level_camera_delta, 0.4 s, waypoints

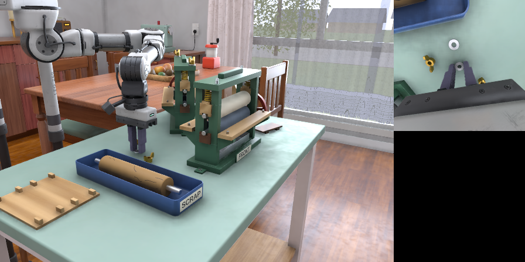R -164 358 876, 0 100 0, -85 0 53, 20. Base. Camera 1229, 0 33 94, 100 -1 0

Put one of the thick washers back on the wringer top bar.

R534358485500500500480
